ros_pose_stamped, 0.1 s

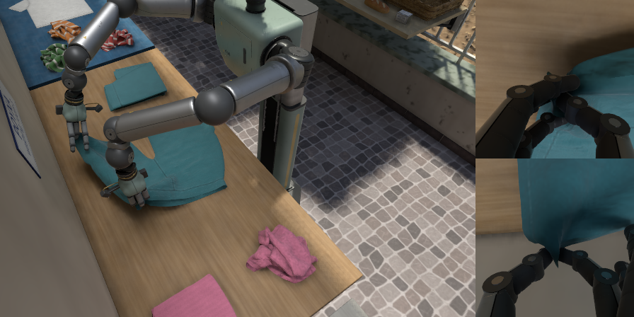R 751 -181 1003, 37 0 -93, 0 100 0, 1, tips 0 -11 145, 23 81 144, 0 8 146, -23 78 145. L 658 187 948, 0 1 -100, -1 -100 -1, 0, tips 0 9 141, 23 15 139, 0 -8 148, -23 13 140. Base. Camera 712 879 1898, -35 -53 -77, -83 56 -1
right_pose: {position: {x: 0.7513, y: -0.1815, z: 1.0025}, orientation: {x: 0.001, y: 0.982, z: 0.001, w: 0.190}}
right_gripper: {position: 0.0011}
right_thumb: {thumb_x: 0.0000, thumb_y: -0.0105, thumb_z: 0.1447}
right_index: {index_x: 0.0230, index_y: 0.0810, index_z: 0.1442}
right_middle: {middle_x: 0.0000, middle_y: 0.0082, middle_z: 0.1462}
right_ring: {ring_x: -0.0230, ring_y: 0.0775, ring_z: 0.1450}
left_pose: {position: {x: 0.6576, y: 0.1870, z: 0.9480}, orientation: {x: -1.000, y: 0.004, z: -0.001, w: 0.003}}
left_gripper: {position: 0.0000}
left_thumb: {thumb_x: 0.0000, thumb_y: 0.0089, thumb_z: 0.1414}
left_index: {index_x: 0.0230, index_y: 0.0154, index_z: 0.1385}
left_middle: {middle_x: 0.0000, middle_y: -0.0079, middle_z: 0.1479}
left_ring: {ring_x: -0.0230, ring_y: 0.0129, ring_z: 0.1399}
base: {forward: 0.0000, left: 0.0000, turn_left: 0.000}

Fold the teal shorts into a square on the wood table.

right_pose: {position: {x: 0.7319, y: -0.1821, z: 1.0245}, orientation: {x: 0.001, y: 0.982, z: 0.001, w: 0.188}}
right_gripper: {position: 0.0000}
right_thumb: {thumb_x: 0.0000, thumb_y: 0.0214, thumb_z: 0.1243}
right_index: {index_x: 0.0230, index_y: 0.0807, index_z: 0.1444}
right_middle: {middle_x: 0.0000, middle_y: -0.0361, middle_z: 0.1116}
right_ring: {ring_x: -0.0230, ring_y: 0.0771, ring_z: 0.1446}
left_pose: {position: {x: 0.6461, y: 0.1871, z: 0.9611}, orientation: {x: -1.000, y: 0.004, z: 0.001, w: 0.003}}
left_thumb: {thumb_x: 0.0000, thumb_y: -0.0115, thumb_z: 0.1280}
left_index: {index_x: 0.0230, index_y: 0.0155, index_z: 0.1378}
left_middle: {middle_x: 0.0000, middle_y: 0.0148, middle_z: 0.1369}
left_ring: {ring_x: -0.0230, ring_y: 0.0156, ring_z: 0.1381}
base: {forward: -0.0002, left: -0.0002, turn_left: 0.000}
